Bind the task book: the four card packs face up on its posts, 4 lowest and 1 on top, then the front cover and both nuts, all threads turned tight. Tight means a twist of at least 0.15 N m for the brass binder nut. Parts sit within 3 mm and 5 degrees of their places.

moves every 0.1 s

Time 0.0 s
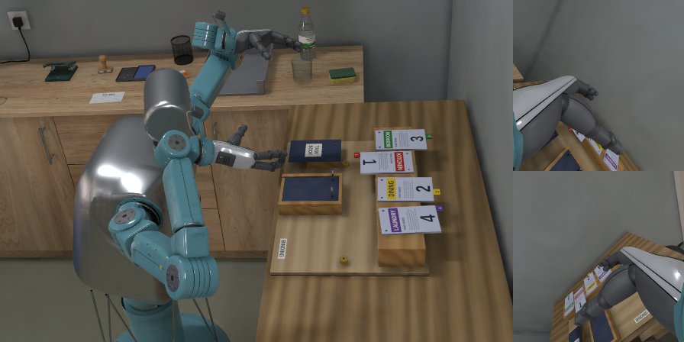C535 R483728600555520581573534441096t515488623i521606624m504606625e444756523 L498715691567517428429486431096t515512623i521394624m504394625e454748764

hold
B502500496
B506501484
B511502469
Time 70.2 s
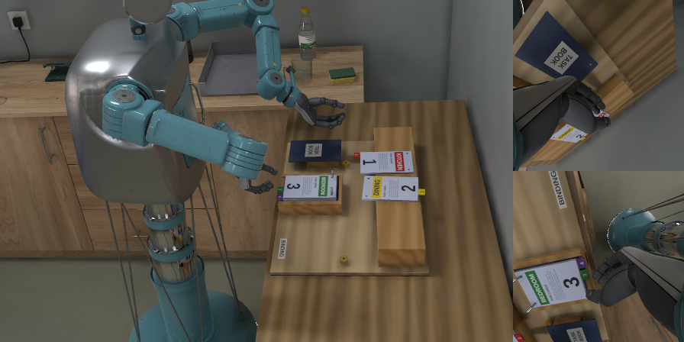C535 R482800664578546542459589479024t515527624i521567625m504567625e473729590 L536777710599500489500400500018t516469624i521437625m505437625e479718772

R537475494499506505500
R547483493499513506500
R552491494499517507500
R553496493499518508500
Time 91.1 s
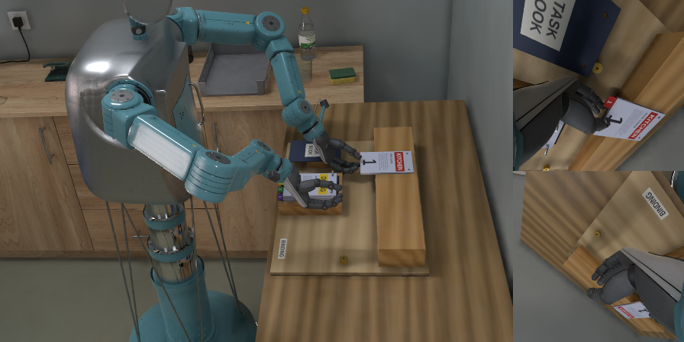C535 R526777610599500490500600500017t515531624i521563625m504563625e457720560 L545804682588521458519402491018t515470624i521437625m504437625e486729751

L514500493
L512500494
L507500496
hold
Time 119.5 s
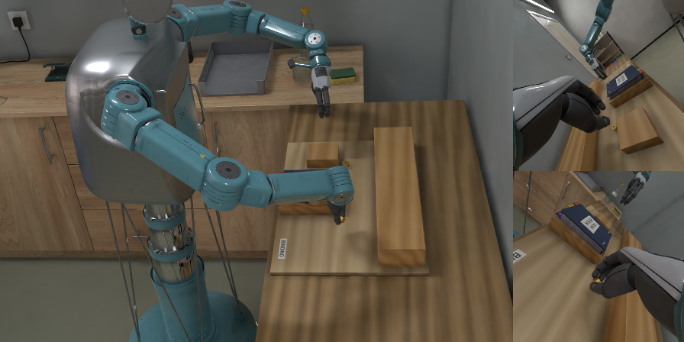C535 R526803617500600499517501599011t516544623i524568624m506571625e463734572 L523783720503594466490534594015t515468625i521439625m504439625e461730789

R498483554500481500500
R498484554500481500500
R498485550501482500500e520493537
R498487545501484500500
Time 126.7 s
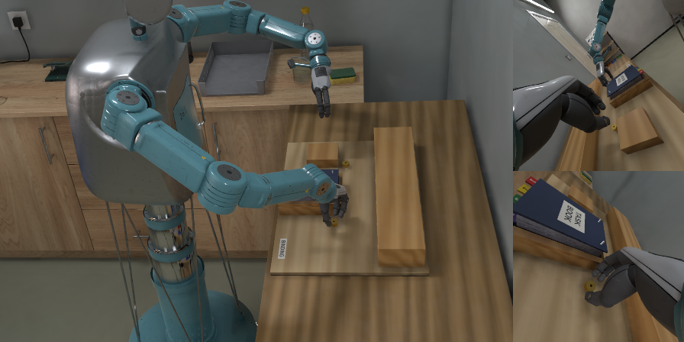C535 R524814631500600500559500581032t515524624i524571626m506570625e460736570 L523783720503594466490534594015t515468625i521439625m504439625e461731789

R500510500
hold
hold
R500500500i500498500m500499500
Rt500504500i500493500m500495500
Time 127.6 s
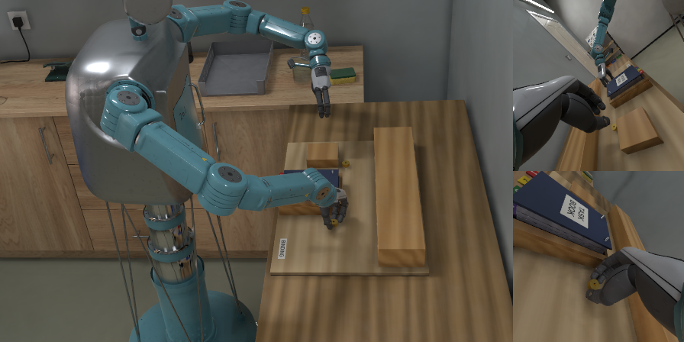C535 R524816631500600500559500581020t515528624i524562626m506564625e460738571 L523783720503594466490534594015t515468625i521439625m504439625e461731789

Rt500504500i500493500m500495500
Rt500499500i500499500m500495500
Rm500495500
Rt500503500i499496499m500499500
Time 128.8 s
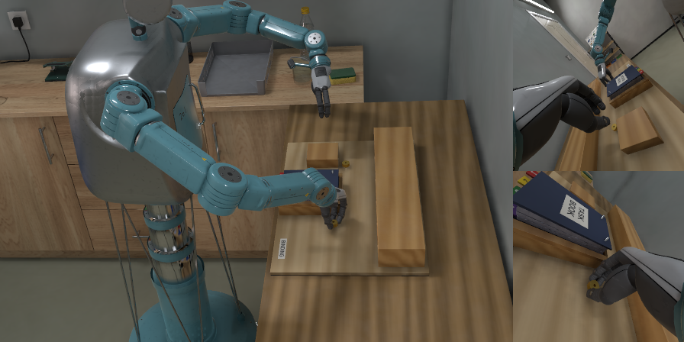C535 R524816632500600500559500581014t515529625i524558627m506559625e460738571 L523783720503594466490534594015t515468625i521439625m504439625e461731789

R500498500i498492497
R500488500e502490496
R500475500t502514496
R501462501
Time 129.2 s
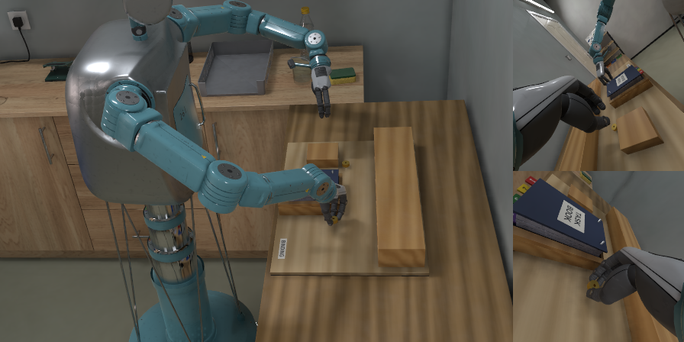C535 R524811631500600500559500581014t515529625i524558626m506559625e461734569 L523783720503594466490534594015t515468625i521439625m504439625e461731789

R500459504500498500500i498491497
R501466509500489500500
R501477515500479501500m500495498
R501486521500472501500
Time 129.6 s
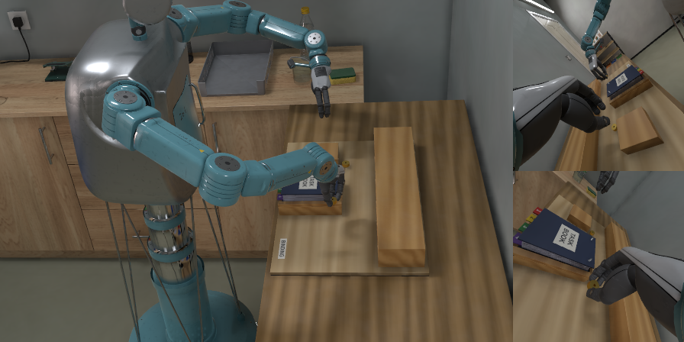C535 R524798635500600499546501589014t515530625i525558626m506559625e462729569 L523783720503594466490534594015t515468625i521439625m504439625e461731789

R501491524500470500500t502515496m499494498
R501494524500469500500i498490496
R501494523500468500500
R501495521500470500500e518499539
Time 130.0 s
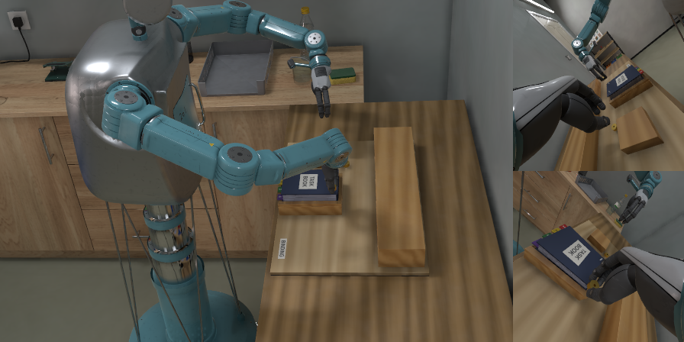C535 R524794645500600499503501600013t515530625i525557626m506559626e469731582 L523783720503594466490534594015t515468625i521439625m504439625e461731789

R501497517500474500500e516497538
R500503512500483500500e510500528
R500508508500491500500
R500507504
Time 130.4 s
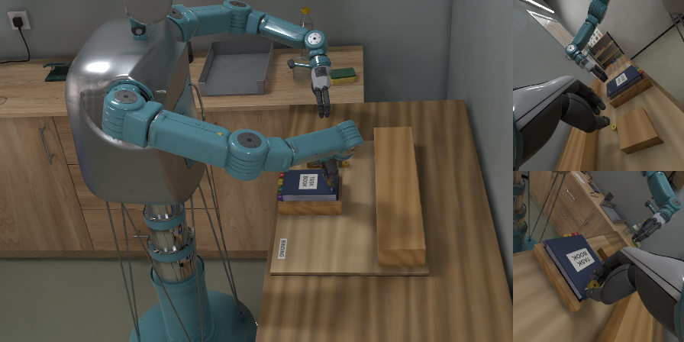C535 R524795650500600500476500597013t515530625i525557626m506559626e474731594 L523784720503594466490534594015t515468625i521439625m504439625e461731789

hold
hold
hold
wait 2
R500502500
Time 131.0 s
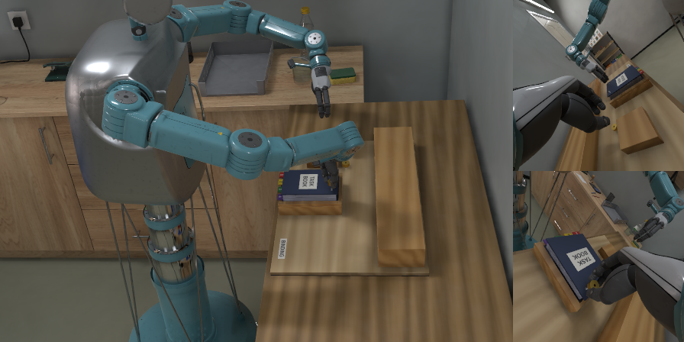C535 R524796651500600500476500597013t515530625i525557626m506559626e474732595 L523783720503594466490534594015t515468625i521439625m504439625e461731789

R500504501
R500506502
R500505501
R500505500
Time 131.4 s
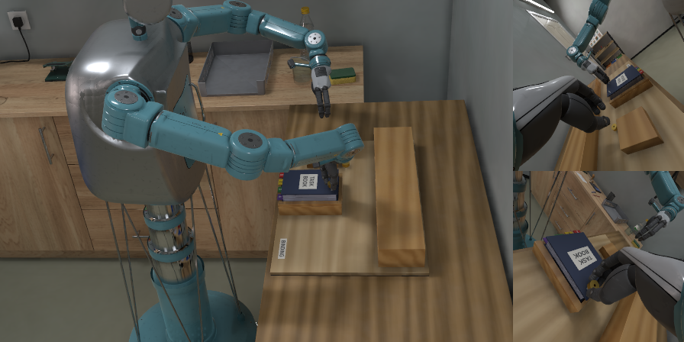C535 R524798651500600500476500597013t515530625i525557626m506559626e474733596 L523783720503594466490534594015t515468625i521439625m504439625e461731789

R500505500
R500506501
R500505500
R500503500
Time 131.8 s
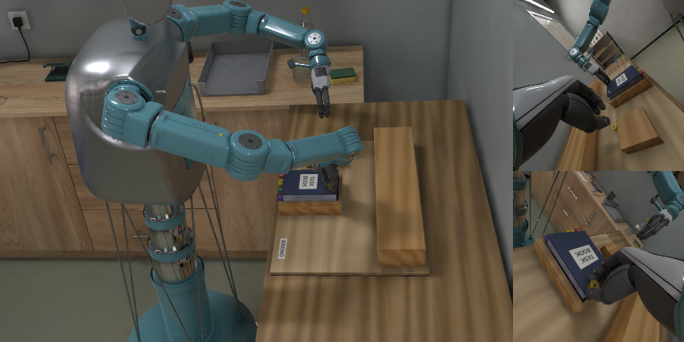C535 R524800651500600500476500597013t515530625i525557626m506558625e473734597 L523783720503594466490534594015t515468625i521439625m504439625e461731789

R500500500
hold
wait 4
Lt500501500i500497501m500499500
Lt500510502i501487503m500493502
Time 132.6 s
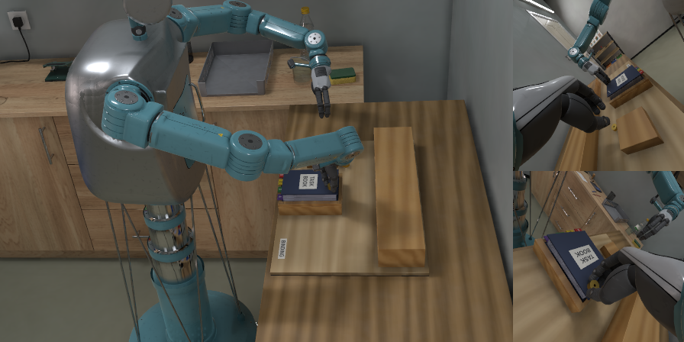C535 R524799651500600500476500597013t515530625i525557626m506558625e473734596 L523783720503594466490534594016t515469625i521437626m504438625e461731789

Lt500526502i502472503m500478503
Lt500537500i502466500m501464502
Lt500535497i502468496m502464499
Lm502475497
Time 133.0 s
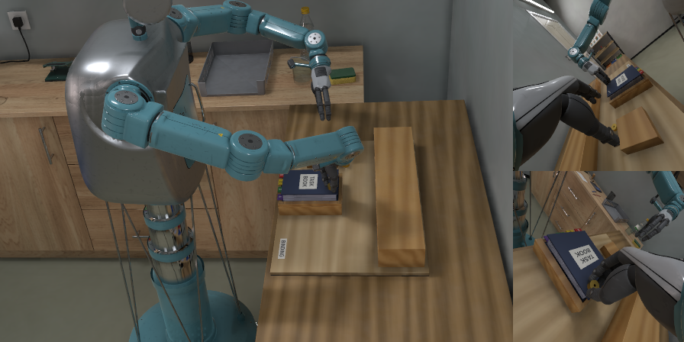C535 R524799651500600500476500597013t515530625i525557626m506558625e473734596 L523783720503594466490534594090t515506625i523400626m505401628e461731789

hold
hold
hold
R500500500500505500500 Lt500491501i500506501m500505499
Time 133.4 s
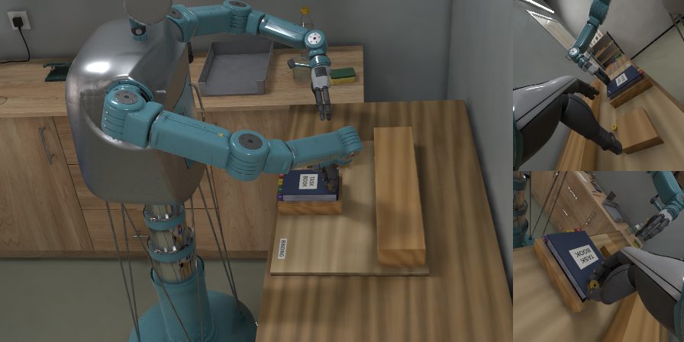C535 R524799651500600500476500597013t515530625i525557626m506558625e473734596 L523783720503594466490534594096t515512623i524394624m506394626e461731789

R501501500500511500500 Lt500485501i500512501m500511499
R501501500500521500500 Lt500485501i500512501m500511500
R501501500500531500500t501515496i497490497m501495498 Lt500488500i500511500m500513500
R501501499500536500500 Lt500488500i500511500m500513500
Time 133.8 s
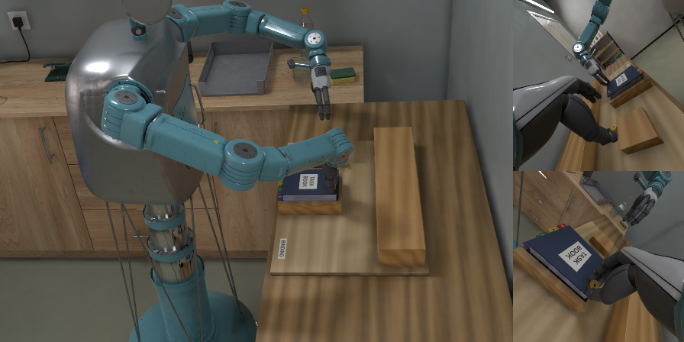C535 R524800651500600499511501599013t515530625i525557626m506558625e471734588 L523783720503594466490534594071t515495624i524409626m506408625e461731789

R501501499500536500500e493487474 Lt500486500i500511500m500512500
R502501499500536499500 Lt500487500i500511500m500512500
R501501499500535500500e497488486 Lt500489500i500511500m500512500
R501501499501535500500e495501490 Lt500491500i500512500m500512500
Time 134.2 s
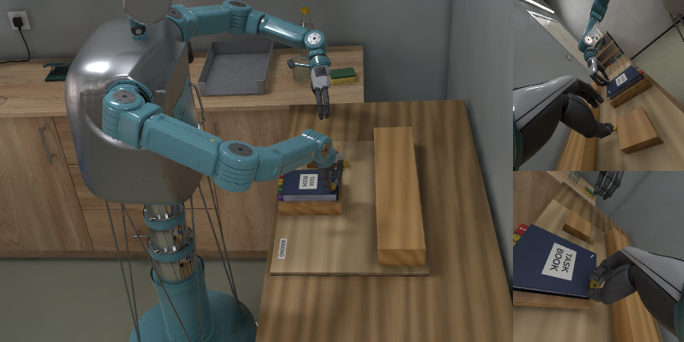C535 R524799651500600499557501582013t514530625i525557626m507559626e469728579 L523783720503594466490534594042t515480624i524423626m506424625e461731789

R501501499500536500500 Lt500491500i500513500m500512500
R501501499500540500500e497510501 Lt500499500i500503500m500502500
R501501499500545500500 Lt501486497i499508498m500507498
R501501498500549500500 Lt500498500i500504500m500504500
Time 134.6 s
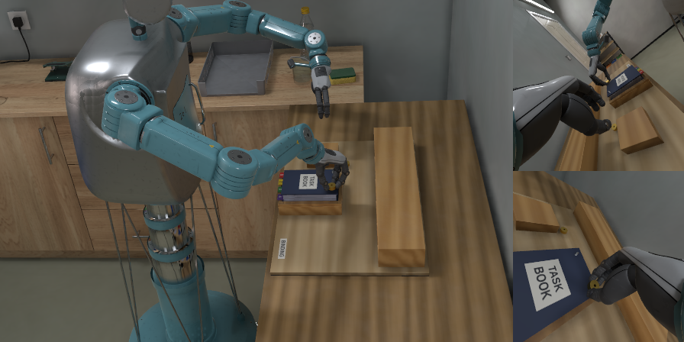C535 R525799651499600500593501536013t514530625i525557626m507559626e467733579 L523783720503594466490534594024t515471624i523433625m506432624e461731789

R501501498500553500500e504520526 Lt500497500
R501501498500556500500t504515496i497490496 Lt500497500i500501500m500501500
R501501498499557500500 Lt502480494i499510497m500509497
R500500498499556500500e508513548 Lt500501500i500500499m500501500
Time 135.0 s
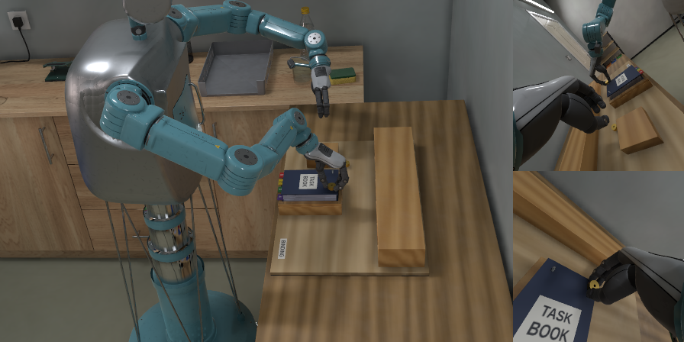C535 R525800650500600501591501459014t515529625i524557626m507558625e469741592 L523783720503594466490534594007t516461622i523440624m506438624e461731789

R500500498499556500500 Li500498501m500499501
R500500498500556500500 Li501495502
R499501499500556500500e505496553
R498501499499550500500e508483548
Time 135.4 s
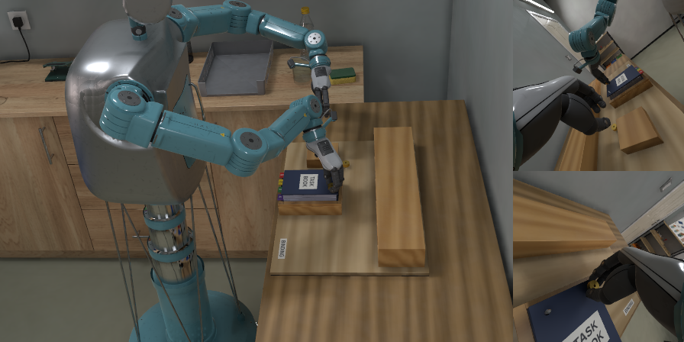C535 R525800650500600501534501406014t515529625i524557626m507558625e471743614 L523783720503594466490534594021t515471624i524435626m506435625e461731789

R498501500499542500500e507478541
R499500500500529500500
R499500500500514500500
hold
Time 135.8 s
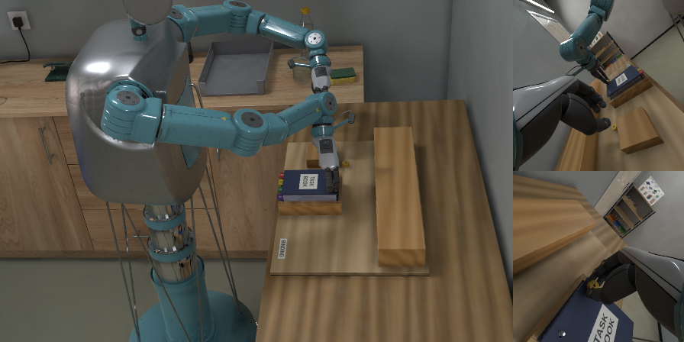C535 R524800650500600501500501400014t516529625i524557626m507558625e473737626 L523783720503594466490534594021t515471624i524435626m506435625e461731789

hold
R500502501500494500500t501512497i498492498m500497499
R500504502500486500500t500504499i499497499m500499499
R501504502500470500500t500499500i500501500m500501500e503501471
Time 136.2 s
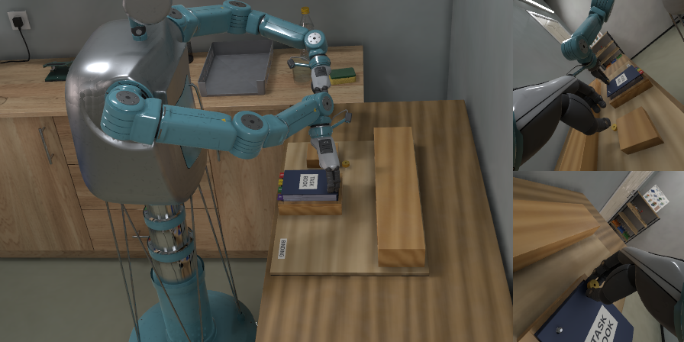C535 R524800650500600500508500400014t516529625i525558627m507559626e473737625 L523783720503594466490534594021t515471624i524435626m506435625e461731789

R501503501500454500500t500498500m500501500e504498454
R500503501500445500500t500497500i500501499m500501500
R500502501500442500500t500497500i500502500m500502500e500491444
R499501501500442501500t500495500i500507500m500506500
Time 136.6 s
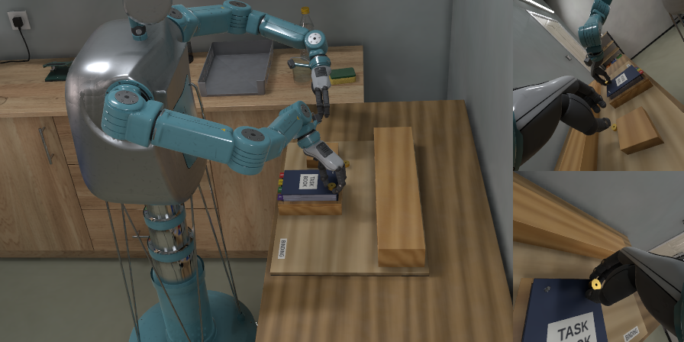C535 R525801650501600500571499430019t516527625i525560626m507561626e474736605 L523783720503594466490534594021t515471624i524435626m506435625e461731789

R499500500500442501500t499506500i499501500m500499500e495483448
R499500499501442500500t499508499i499497499m500499499
R500500499501442500500i499497499m500499499e491481457
R500500499500443500500
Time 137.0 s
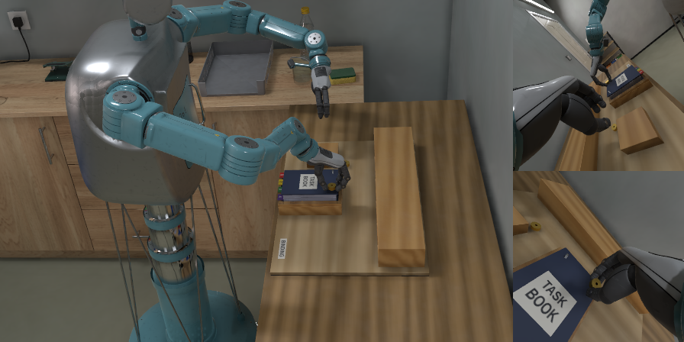C535 R524801651500600500599500517017t516531625i524562626m507563625e472729585 L523783720503594466490534594021t515471624i524435626m506435625e461731789

R500500499500446501500t500506499i499496499m499496499e496476479
R501499499501468500500t500512497i499492498m499492498
R502499499501495499500t500516495i498489497m499490497
R501500499500523500500
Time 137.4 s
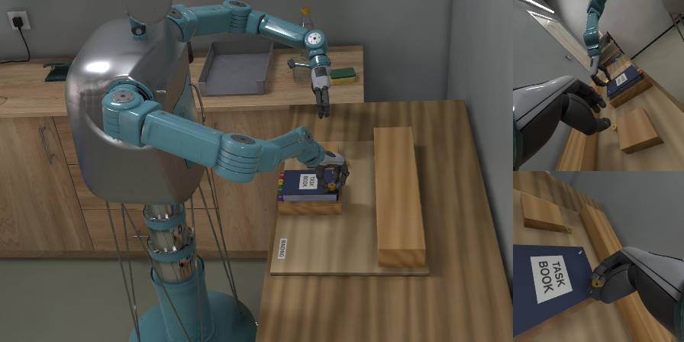C535 R524801651500600500588500547014t516532625i524560626m506562625e470723580 L523783720503594466490534594021t515471624i524435626m506435625e461731789

R501500499500544501500t500516495e503518515
R501500499500555500500
R501500499500558499500e509518537
R501500498500558499500
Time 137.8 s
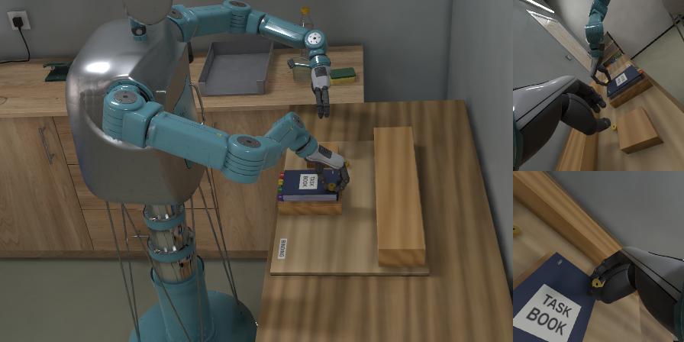C535 R524801651500600501596500472014t515532625i523559625m506562625e473731590 L523783720503594466490534594021t515471624i524435626m506435625e461731789

R500500498499558500500
R500499498499558500500e504513552
R500499499499558500500
R500499499499554500500
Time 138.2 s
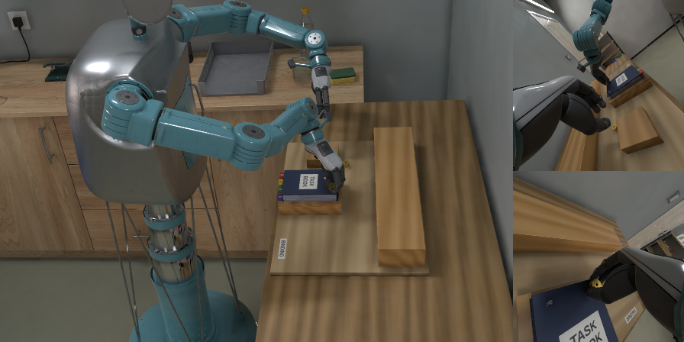C535 R525801651500600500544500410014t515532625i523559625m506561625e474737611 L523783720503594466490534594021t515471624i524435626m506435625e461731789

R499499499500550500500
R498500499500537500500t500509497i500496498m500496498
R498500499499514500500t500501500i500499500m500499500
R500499500500488500500t500499500i500501500m500501500e503498487
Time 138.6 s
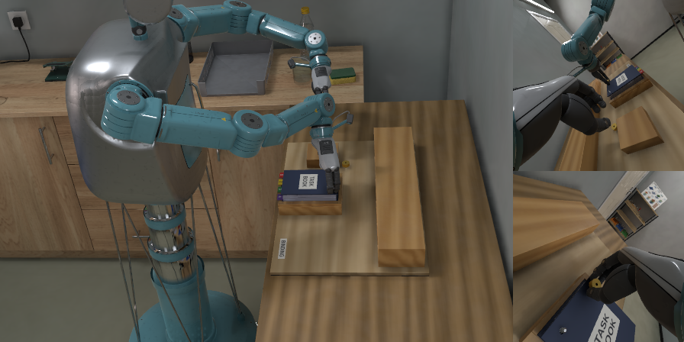C535 R524801651500600500505500400015t515531625i524560625m506562625e472738626 L523783720503594466490534594021t515471624i524435626m506435625e461731789

R500499499500464500500t500499500i499501500m500502500
R500500499500450500500t499498500i499502500m500502500
R500501499500444500500t499498500i500502500m500503500e502493444
R500500500500442500500t499495500i500508500m500506500
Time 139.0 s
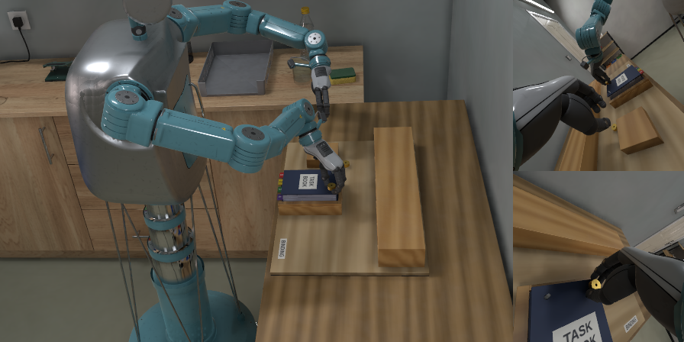C535 R525801650500600500570500429021t515528625i523563626m506565626e474737608 L523783720503594466490534594021t515471624i524435626m506435625e461731789

R499500500500442500500t500495499m500504499e497484447
R500500500501442500500t500508500i500494500m500495500
R500500500501442501500t500508500i500494500m500495500
R500500500500443500500i500493499e491481461
